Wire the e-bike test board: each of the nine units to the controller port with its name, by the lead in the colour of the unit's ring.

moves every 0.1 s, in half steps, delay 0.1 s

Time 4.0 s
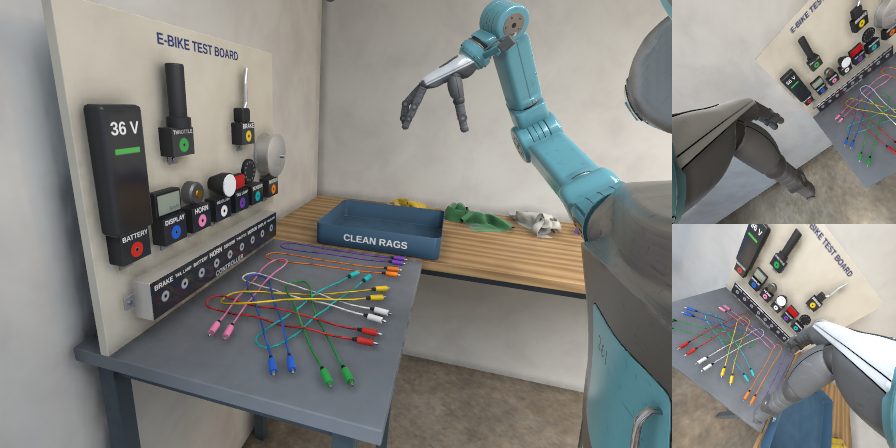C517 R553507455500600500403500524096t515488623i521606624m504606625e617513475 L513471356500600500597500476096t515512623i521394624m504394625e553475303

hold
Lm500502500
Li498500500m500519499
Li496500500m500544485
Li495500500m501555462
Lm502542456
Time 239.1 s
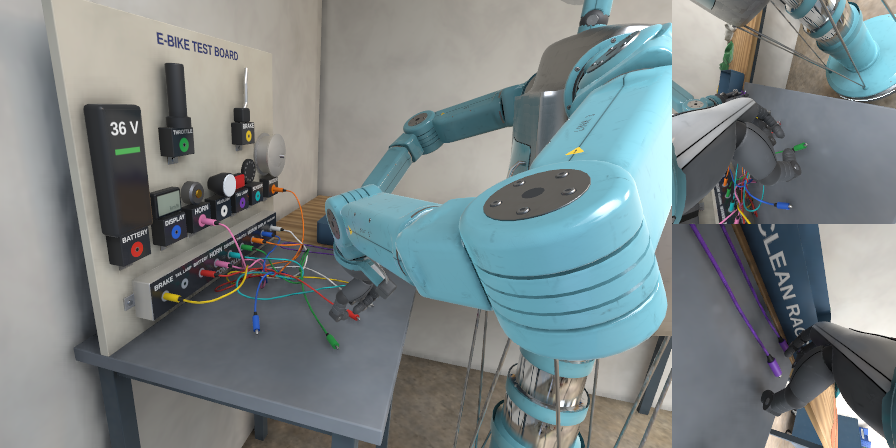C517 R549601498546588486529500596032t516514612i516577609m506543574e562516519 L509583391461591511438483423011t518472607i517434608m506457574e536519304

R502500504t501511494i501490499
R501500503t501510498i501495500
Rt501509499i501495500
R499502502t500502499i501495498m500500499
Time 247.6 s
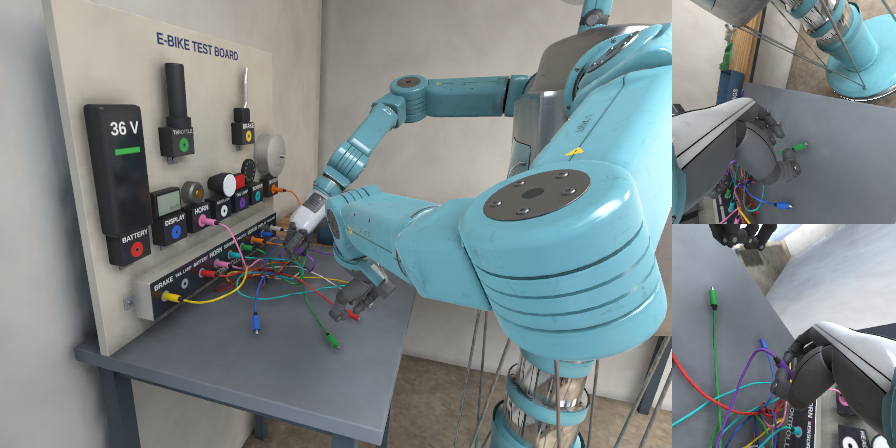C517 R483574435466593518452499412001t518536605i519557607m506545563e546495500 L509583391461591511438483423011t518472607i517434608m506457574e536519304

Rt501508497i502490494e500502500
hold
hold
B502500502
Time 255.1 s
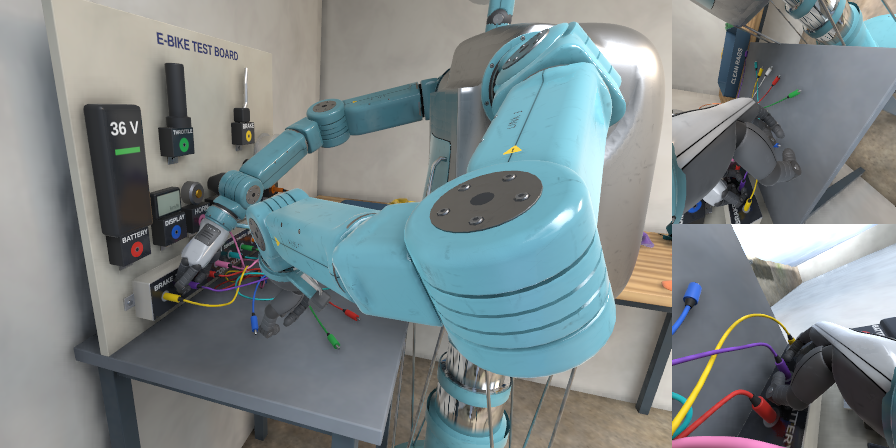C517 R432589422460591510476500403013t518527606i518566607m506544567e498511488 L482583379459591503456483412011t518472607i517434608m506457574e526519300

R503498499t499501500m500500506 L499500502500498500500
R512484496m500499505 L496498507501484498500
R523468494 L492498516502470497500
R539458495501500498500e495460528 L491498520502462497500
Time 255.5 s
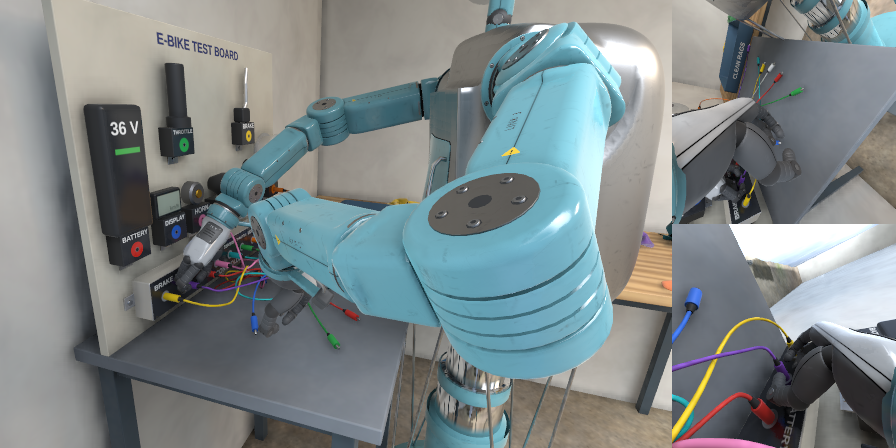C517 R435585421460591510476500403012t517528606i517566607m506544573e497508490 L481583381460592499466484407011t518472607i517434608m506457574e526520301

R558460500503498495500 L489498519502460497500
R578470514508498491500 L489498519502460497500
R589482529511498491500 L489498519502460497500
R587490550512496489500 L490498518502462497500
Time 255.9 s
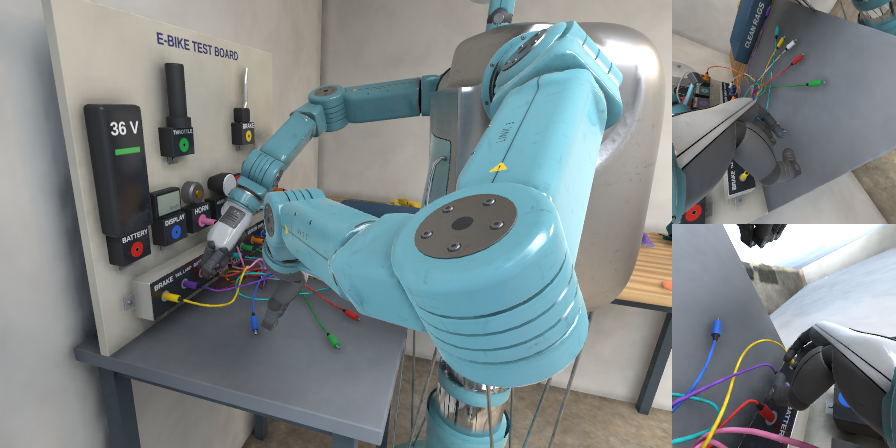C517 R453579425465592515478507403012t517528606i517566608m506543574e498501500 L479582385465593488497486401011t518472607i517434608m506457574e525524304

R582496565511496488500 L490498518504462498500
R574500577508498488500 L489500519503460499500
R564504584510498490500e528478570 L489502519501460498500
R555506593508498491500e534474571 L489500519504460498500
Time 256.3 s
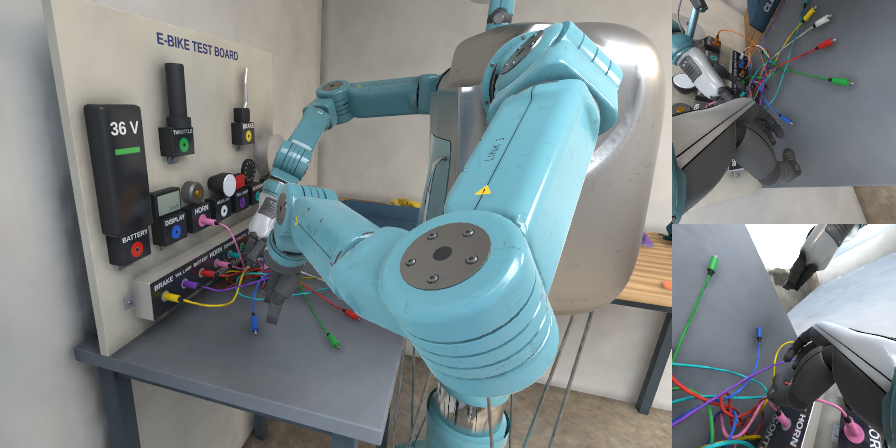C517 R466578439470593520480514403012t517528606i517566608m506543574e503497515 L477582388470594481522487403011t518472607i517434608m506457574e524530308

R549506596507500490500 L490500518504462498500
R546504596507500490500 L490500518503462499500
R545504598506500492500 L491502520503462499500
R543506597506500492500 L491502520506460499500
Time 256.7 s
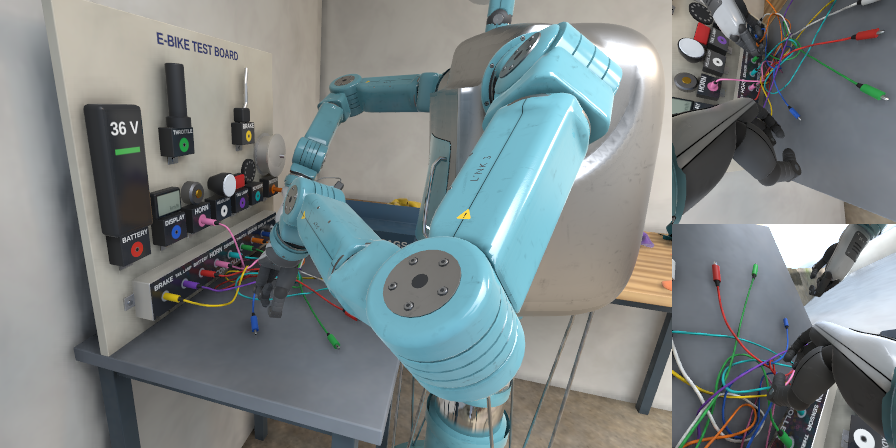C517 R476579460475594524481519404012t517528606i517566608m506543574e513493531 L475583392478595476548490413011t518472607i517434608m506457574e523537315

R543506597506500492500e564494563 L489502519506460499500
R540506597506498492500e574502565 L490504518503462499500
R540508597507498490500e581510562 L490504518502462501500
R537510598507500490500e582514553 L492504519504462501500
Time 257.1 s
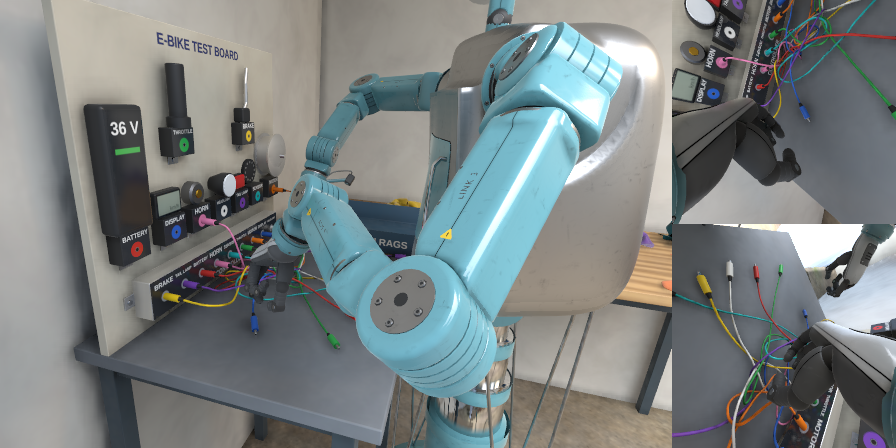C517 R485581481481594527483524404012t517528606i517566608m506543574e529493544 L474583396486595474571492430011t518472607i517434608m506457574e522544323

R539512596507500490500e577508543 L491504520504462501500
R536516590505500489500e567502533 L489504519503462502500
R530516581505502489500e558508525 L489504519503462502500
R524516565506502492500e545512516 L490506518504460501500
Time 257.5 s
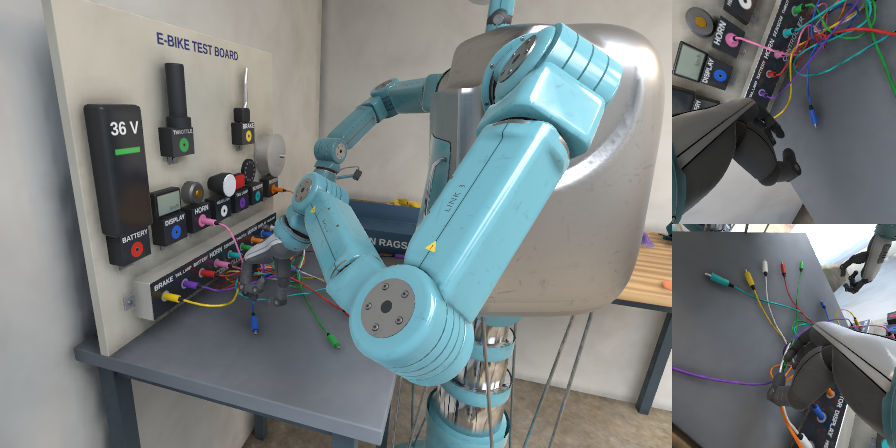C517 R493584500488594530484528405012t517528606i517566608m506543574e544495552 L472584400492596474588494453011t518472607i517434608m506457574e521550333

R517512546504500493500 L492506519502460501500
R509508523 L492508519502462501500
R500502507501500498500 L491508520503462502500
L489508519503462502500
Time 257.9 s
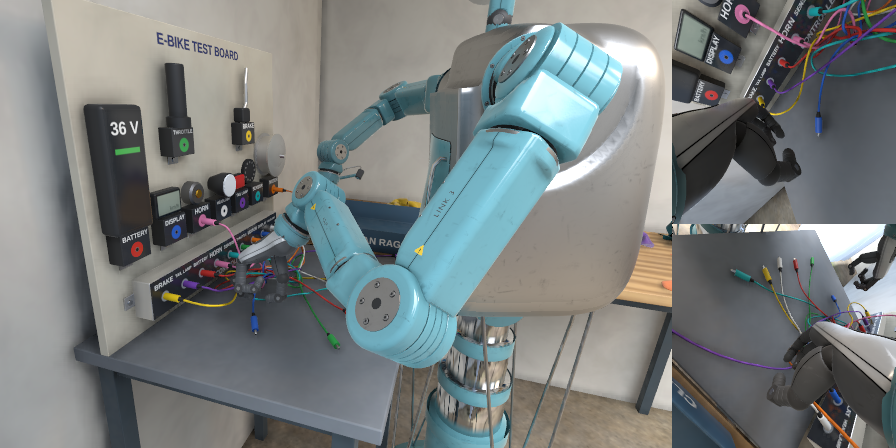C517 R496585507491594532485531406012t517528606i517566608m506543574e548496553 L470586404499597475598496481011t518472607i517434608m506457574e521554345

L490508518502462504500
R500500500 L492508519502462504500
L491508520502462504500e495502550
L489508519502462504500
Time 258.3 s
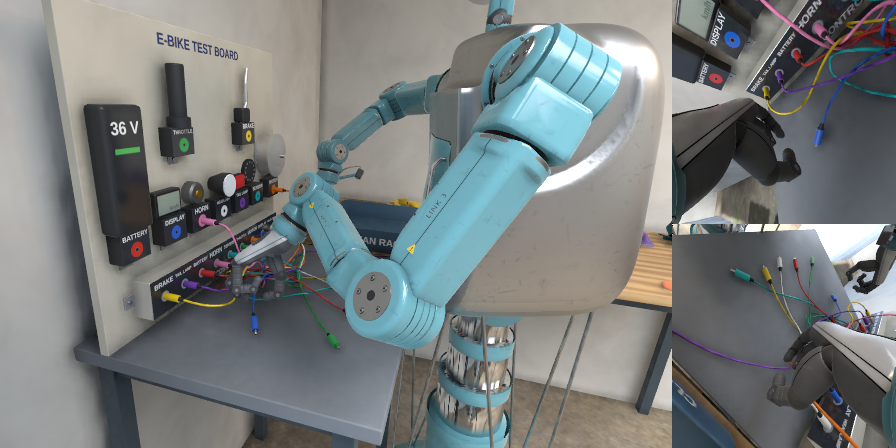C517 R496585507491594532485531406012t517528606i517566607m506543574e548496553 L468588408504597477600498509011t518472607i517434608m506457574e521556356

L489508519502462504500
L493508517502468504500
L494506513501474503500
L497504508502486501500
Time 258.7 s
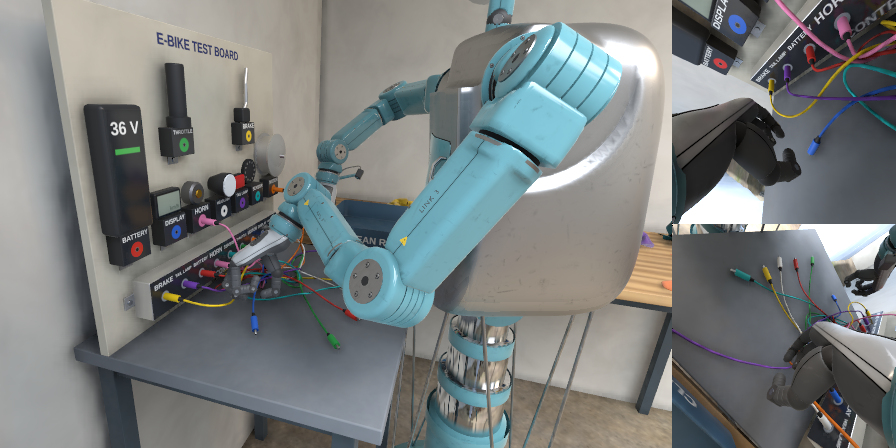C517 R496585507491594532485531406012t517528606i517566608m506543574e548496553 L467589412507598480594500534011t518472607i517434608m506457574e521556366

hold
L500500500500500500500
hold
L500504500502502501500
L499522502509504504500
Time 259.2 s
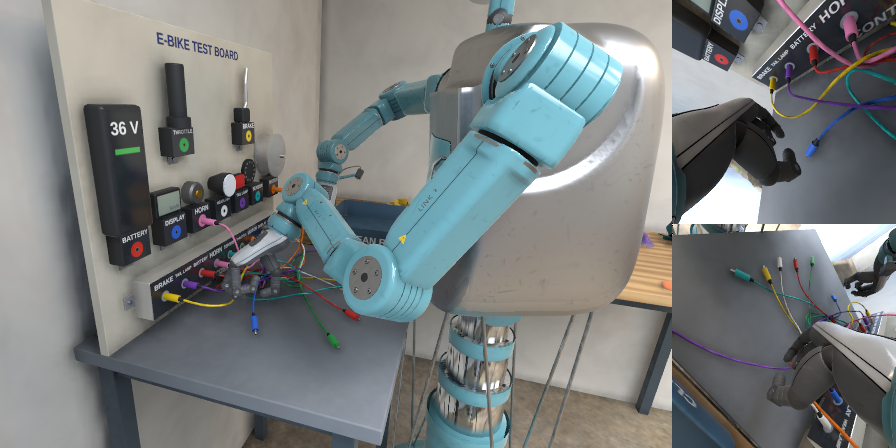C517 R496585507491594532485531406012t517528606i517566608m506543574e548496553 L466589412507598481594500535011t518472607i517434608m506457574e521556366

L497540505515506506500
L496552507520506506500
L497558505520506506500
L499548504514504505500
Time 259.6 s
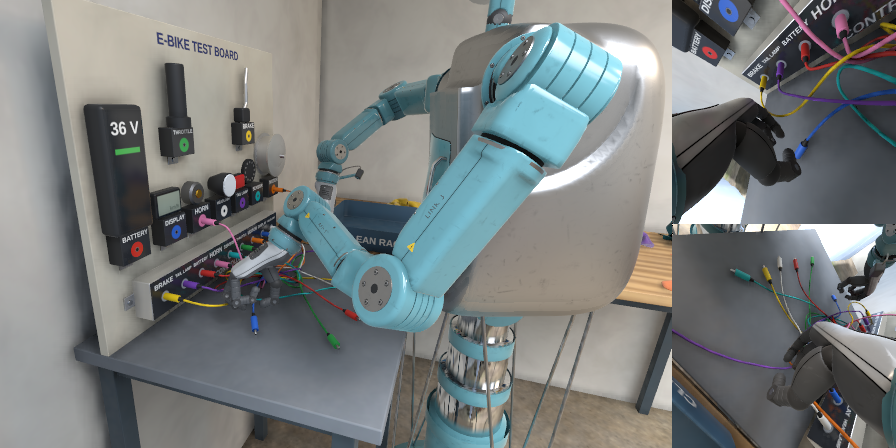C517 R496585507491594532485531406012t517528606i517566608m506543574e548496553 L466598414503600492595500531011t518472607i517434608m506457574e526559362

L499532502508502503500
L499516502
L500506500
hold
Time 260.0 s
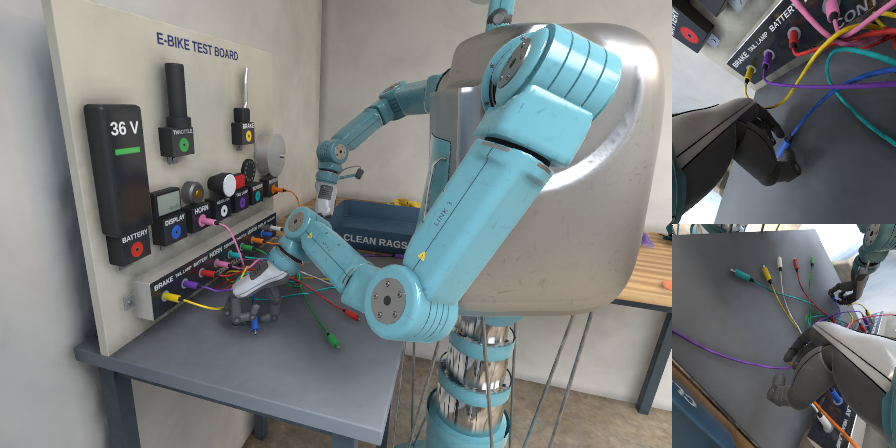C517 R496585507491594532485531406012t517528606i517566608m506543574e548496553 L465604414501600497596500529011t518472607i517434608m506457574e528560361

Lt500498500i500503500
Lt500495500i501505500
hold
Li501505500
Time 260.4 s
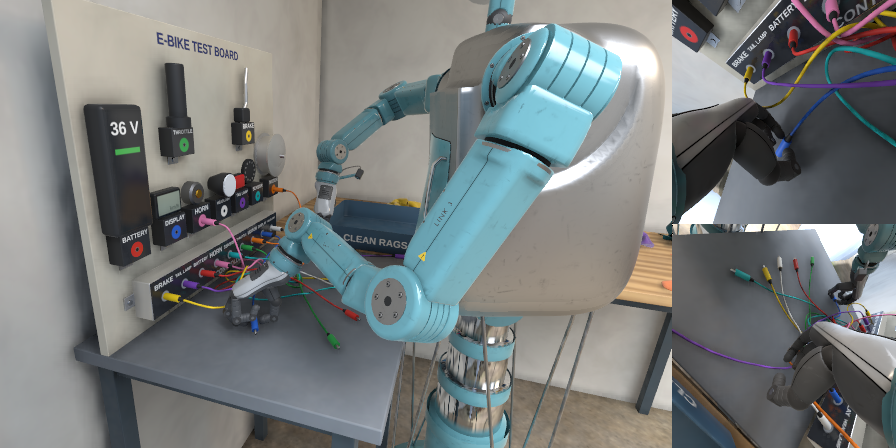C517 R496585507491594532485531406012t517528606i517566608m506543574e548496553 L466604414501600497596500529007t518469607i518437608m506457574e528560361

Li500505500
Lt500499500i500505500
Li500503500
Lt501493495i502508495m500500499
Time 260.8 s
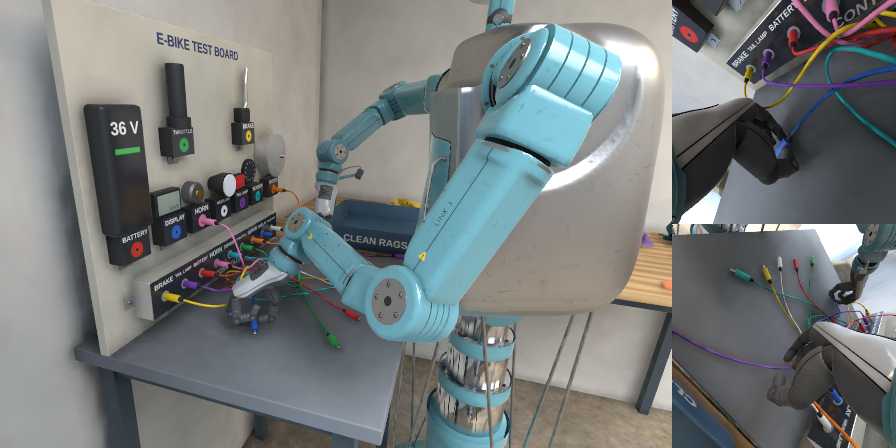C517 R496585507491594532485531406012t517528606i517566608m506543574e548496553 L466604414501600497596500529002t518467607i518442608m506457574e528560361

Lt502484490i503516489m500500497
Lt503477485i505522484
L500498500m500500497
L500494500t503478487m500500497
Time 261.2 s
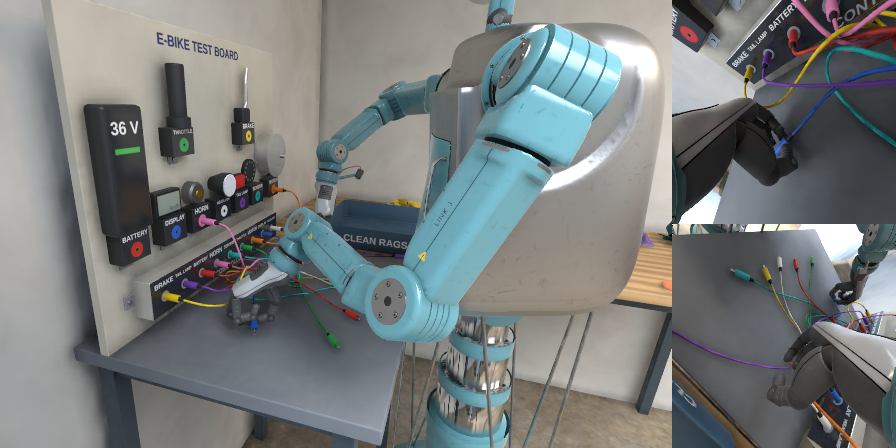C517 R496585507491594532485531406012t517528606i517566607m506543574e548496553 L466604414501600497596500529000t518465605i519444607m506457571e528560361

L500488500m500500497
L500484500m500500497e491496496
L499484502m500500497
L498480499
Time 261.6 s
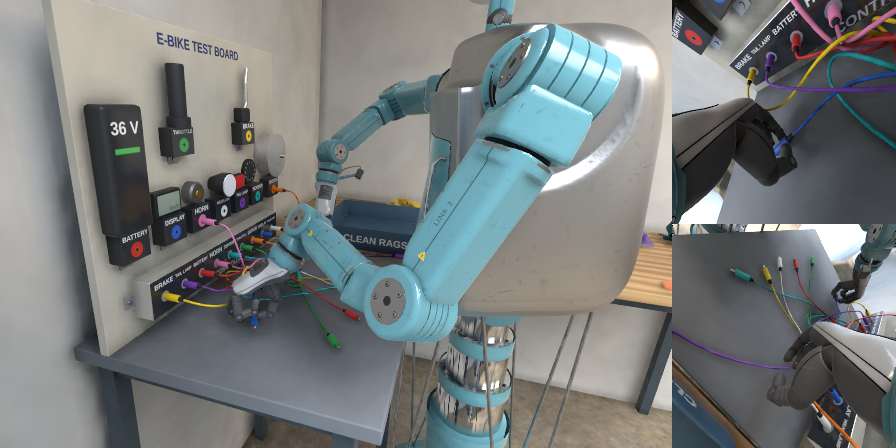C517 R496585507491594532485531406012t517528606i517566608m506543574e548496553 L466602414501600497596500529000t517464605i519443608m506457568e527559360

L500478500t503478486i505523484m500500497
L500484500
hold
Lt504477485i505523482m500499498
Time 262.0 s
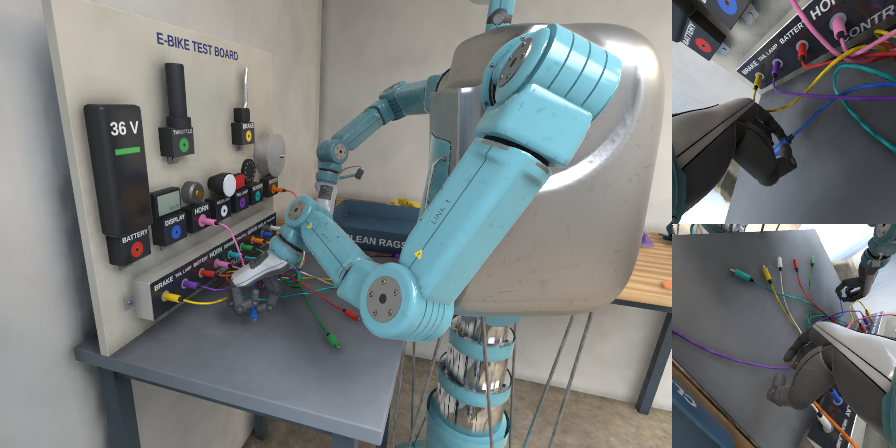C517 R496585507491594532485531406012t517528606i517566608m506543574e548496553 L465598414501600497596500530000t517464605i519444609m506457564e526559360

hold
hold
hold
L517488492496510499500
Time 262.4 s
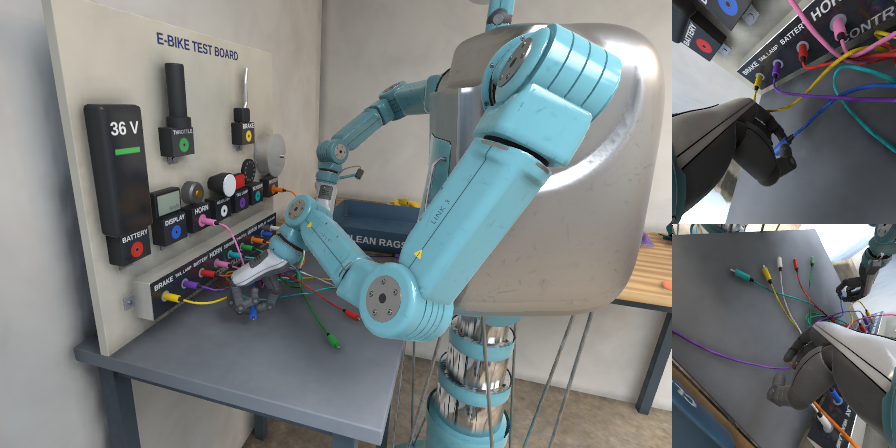C517 R496585507491594532485531406012t517528606i517566608m506543574e548496553 L465598414501600497596500530000t517464606i519444609m506456563e526559360

L535474485494520498500
L537470481492526497500
L529472486491532499500
L517472490489536498500
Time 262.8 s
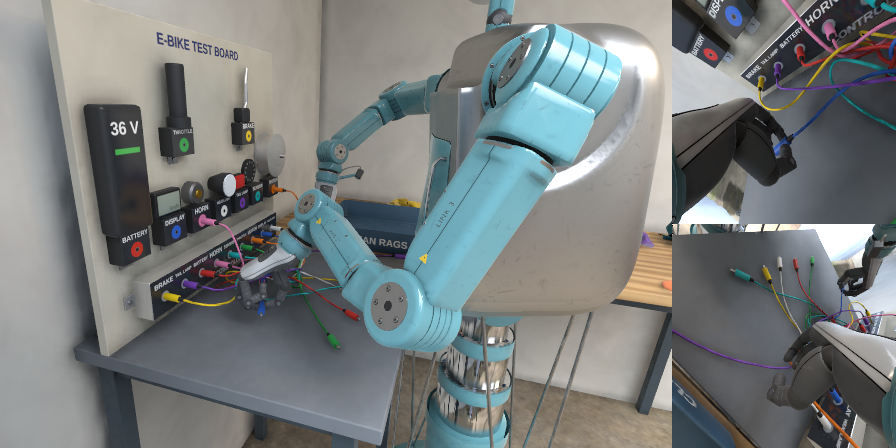C517 R496585507491594532485531406012t517528606i517566608m506543574e548496553 L472593411501600492599500515000t517464606i519444609m506456563e527559353

L506472495489536498500
L501472498490536500500
L501474498490536500500e476480472
L497472498492536502500
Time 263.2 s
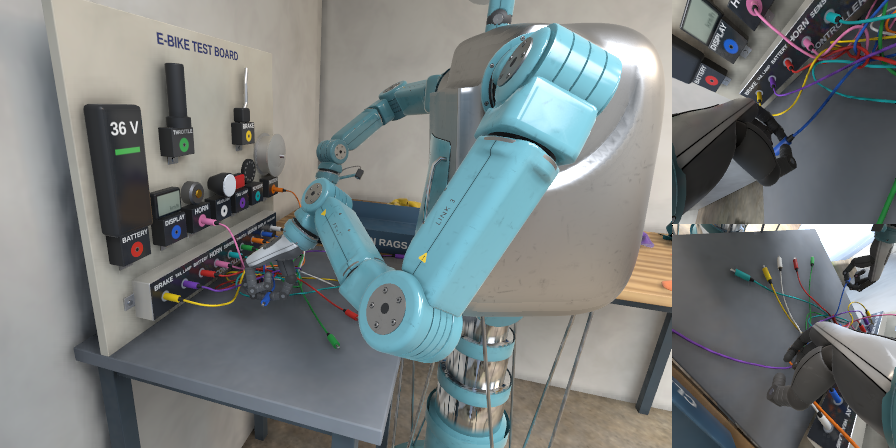C517 R496585507491594532485531406012t517528606i517566608m506543574e548496553 L473587410498599485599500488000t517464606i519444609m506456563e523556347

L493472500492536502500
L493474503492536502500
L491474503492538502500
L489474502493538503500
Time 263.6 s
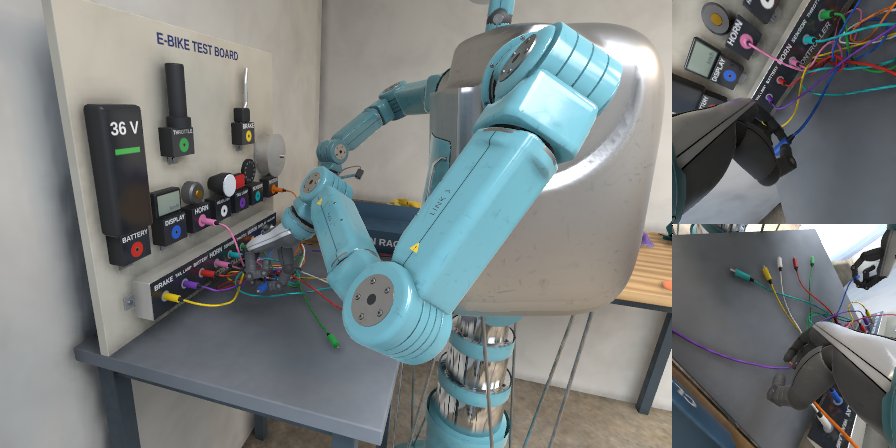C517 R496585507491594532485531406012t517528606i517566608m506543574e548496553 L472582410492597479592500462000t517464606i519444609m506456563e519551342

L489474502492536504500
L488474504494536505500
L485474504494536505500
L482474505494536505500
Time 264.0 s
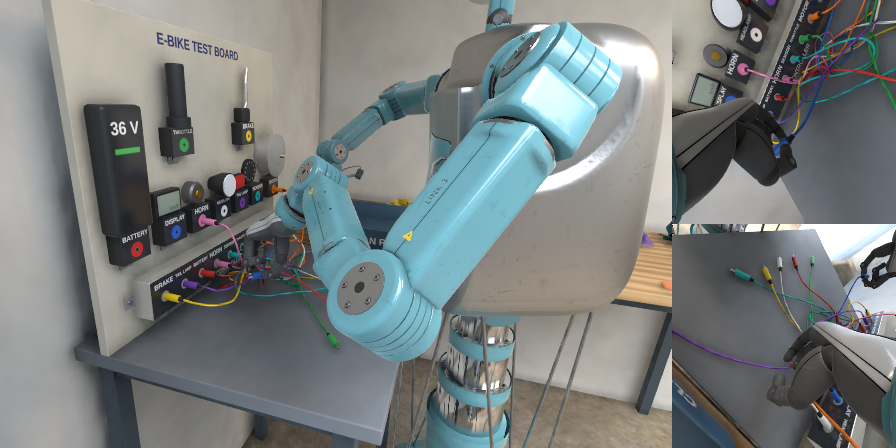C517 R496585507491594532485531406012t517528606i517566608m506543574e548496553 L469576411482596478578500438000t517464606i519444609m506456563e515546337

L481476507494536505500
L480478508494538505500
L478478507496538507500
L477478506496536507500
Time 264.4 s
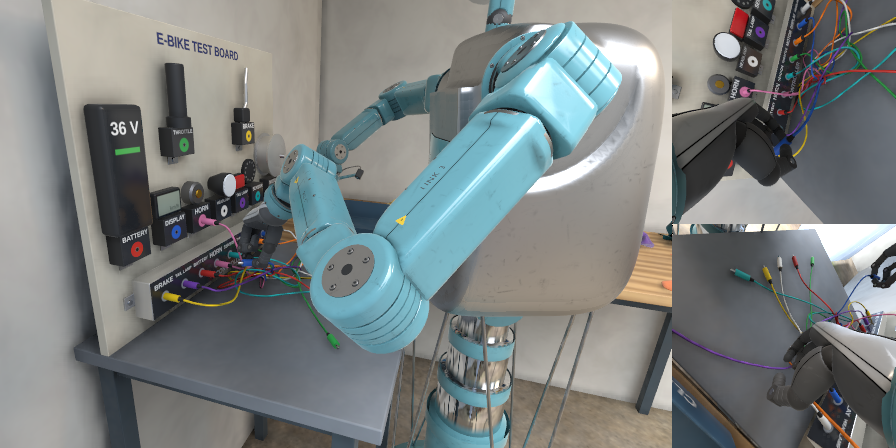C517 R496585507491594532485531406012t517528606i517566608m506543574e548496553 L464571412472594479559500419000t517464606i519444609m506456563e510541334

L475478505497536508500
L474480506497536508500
L474480506497536508500
L474482506497538508500
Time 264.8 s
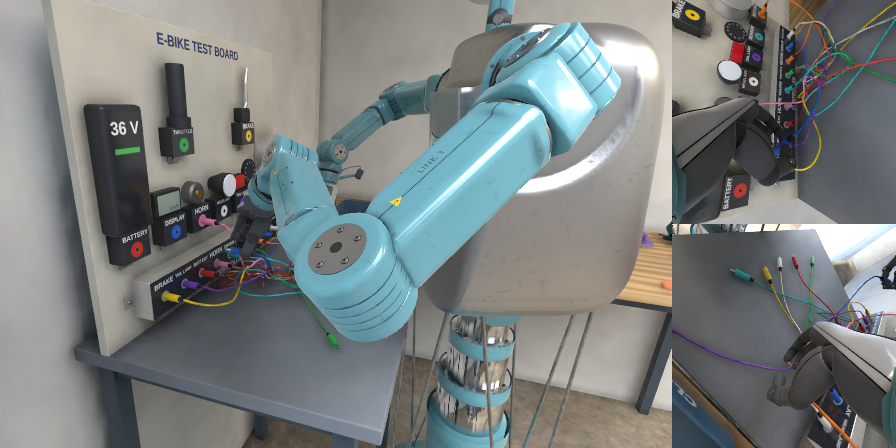C517 R496585507491594532485531406012t517528606i517566608m506543574e548496553 L458566414461591487532500405000t517464606i519444609m506456563e507535331

L472482505500538507500
L469482506500536507500
L469484506499536509500
L469484506500538507500
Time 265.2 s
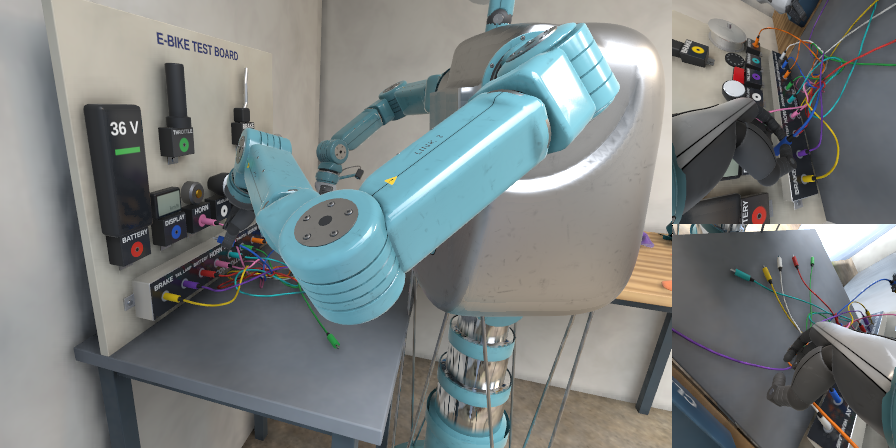C517 R496585507491594532485531406012t517528606i517566608m506543574e548496553 L452562415454589496508500400000t517464606i519444609m506456563e503529329

L468486505501538506500
L462490506500536500500
L459496511497534493500
L458504515495526482500
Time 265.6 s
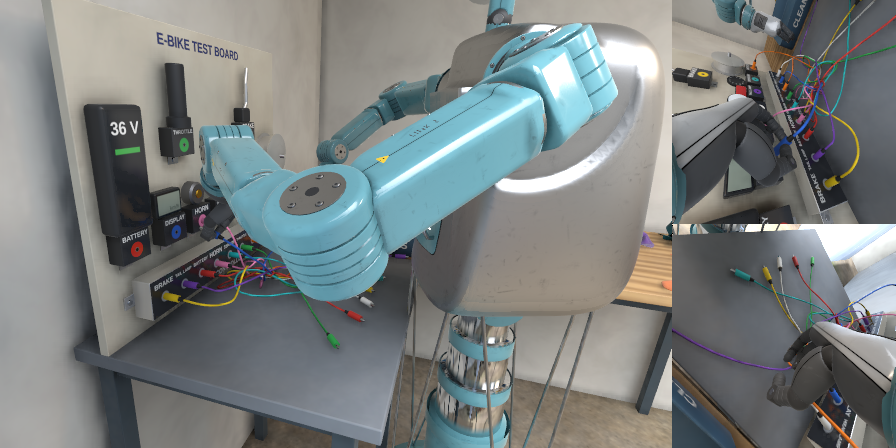C517 R496585507491594532485531406012t517528606i517566608m506543574e548496553 L444560417453588509482500402000t517464606i519444609m506456563e498523333

L463512516493516471500
L471514514493508471500
L479514510494502477500
L489508505495500487500
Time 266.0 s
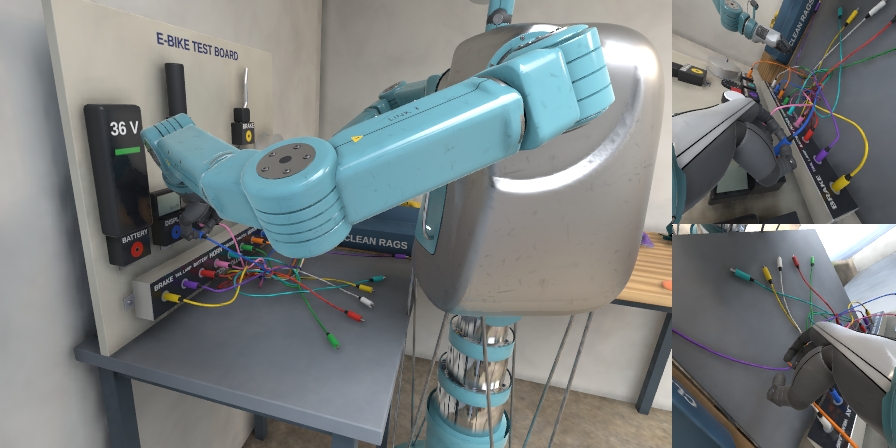C517 R496585507491594532485531406012t517528606i517566608m506543574e548496553 L437563421473596509471501404000t517464606i519444609m506456563e492520346

hold
hold
hold
hold
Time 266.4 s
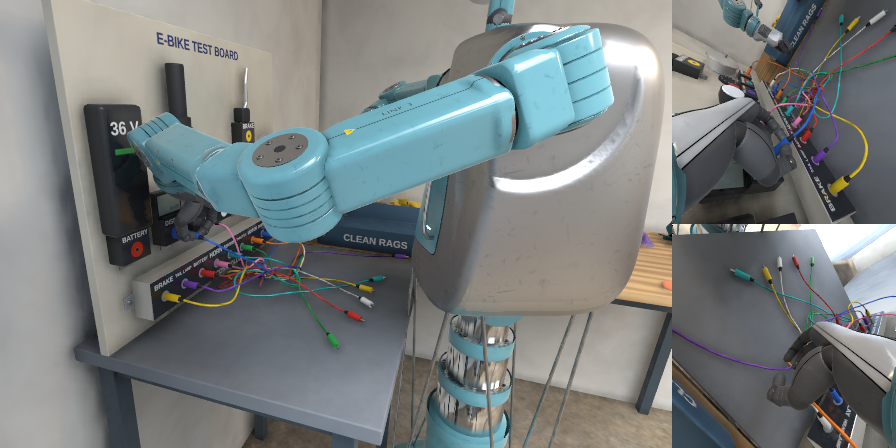C517 R496585507491594532485531406012t517528606i517566608m506543574e548496553 L437563421475597508471500404000t517464606i519444609m506456563e491519348

L497504501501496506500
L493506503502494511500
L493506503504492515500e506506480
L493504503506492516500
